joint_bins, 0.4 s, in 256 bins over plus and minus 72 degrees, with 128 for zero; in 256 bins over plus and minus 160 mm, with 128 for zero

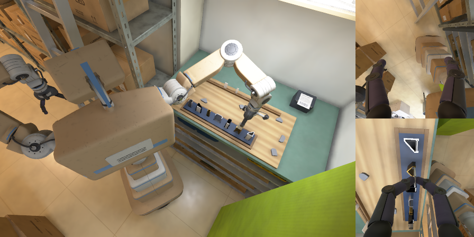R joints 169 66 29 98 70 23 -30, -173 -613 154, -2 3 -100, -46 89 4, 0, tips 0 -6 145, 0 7 146. L joints 132 39 -105 122 -84 34 -99, 318 257 255, 0 0 -100, 0 -100 0, 126, tips 0 75 146, 0 -74 147. Torso joints 542. Base. Camera -431 -65 979, 47 -24 -85, -45 -89 0

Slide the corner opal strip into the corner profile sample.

127 130 131 128 126 125 128 0 128 128 128 128 128 128 128 128 128 128 128 128 128 255 128 128 128 128 128 128 128 128 128 128
